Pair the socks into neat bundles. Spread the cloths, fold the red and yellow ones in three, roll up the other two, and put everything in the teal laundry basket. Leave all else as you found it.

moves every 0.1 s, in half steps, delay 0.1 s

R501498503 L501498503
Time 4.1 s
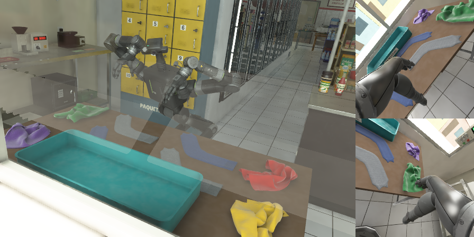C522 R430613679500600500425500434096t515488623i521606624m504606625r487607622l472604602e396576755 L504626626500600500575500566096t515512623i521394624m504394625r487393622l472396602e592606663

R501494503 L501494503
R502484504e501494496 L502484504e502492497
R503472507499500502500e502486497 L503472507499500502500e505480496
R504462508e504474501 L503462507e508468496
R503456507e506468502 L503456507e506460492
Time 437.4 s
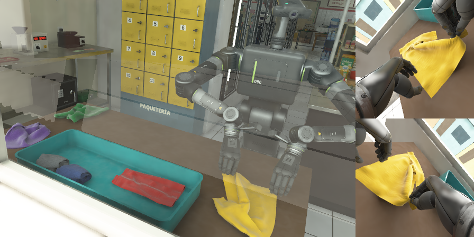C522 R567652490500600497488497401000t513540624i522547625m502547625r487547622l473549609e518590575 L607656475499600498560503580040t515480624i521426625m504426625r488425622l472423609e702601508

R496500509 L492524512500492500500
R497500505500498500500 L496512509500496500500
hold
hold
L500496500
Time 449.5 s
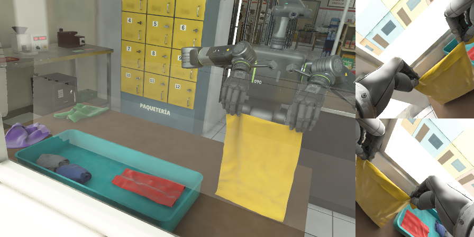C522 R555579466493597477472476407000t513540624i522547625m502547625r487547622l473549609e523556565 L595579445485597482561524576000t513459623i521452625m502452625r488453622l472451610e685573495

R473474448486502503500 L473472448490498508500
R469480445488502504500e527492482 L473482448490498508500
R469484445488502504500 L471486447490500508500
R469488445486500503500 L470488444488500507500e461488498
R470492448488500504500 L471488447490500508500e460488499
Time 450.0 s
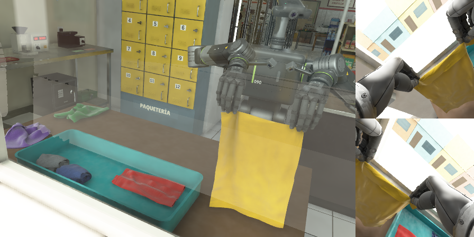C522 R548573451489594467471465411000t513541624i522547625m502547625r487547622l473549609e529554560 L588573430479594473558534574000t513459623i521452625m502452625r488453622l472451610e675571494

R471494454491500503500 L474492453491498506500e463490501
R479494464492500502500 L480496465492498504500
R484496477493500500500 L486496478493500503500
R491498492 L492496490
L496496499499500502500
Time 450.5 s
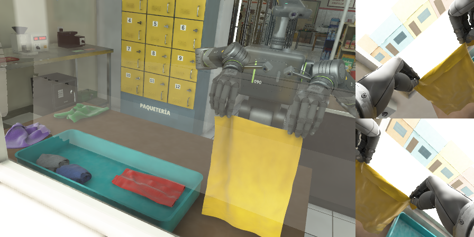C522 R541572439488591460473458413000t513541624i522547625m502547625r487547622l473549609e537554556 L582572418475591467556542572000t513459623i521452625m502452625r488453622l472451610e667568494

R499496504499500502500
hold
hold
hold
hold
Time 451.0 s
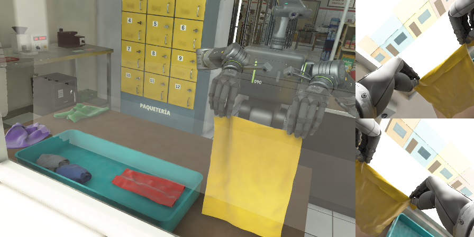C522 R541572439487591460473458414000t513541624i522547625m502547625r487547622l473549609e538554555 L581571417474591467556542572000t513459623i521452625m502452625r488453622l472451610e666568494

R500496507
hold
hold
hold
hold
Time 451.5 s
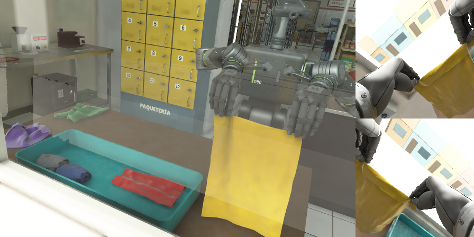C522 R541571439487591460473458414000t513541624i522547625m502547625r487547622l473549609e537554556 L581572417474591467556542572000t513459623i521452625m502452625r488453622l472451610e666568494

hold
hold
hold
hold
hold
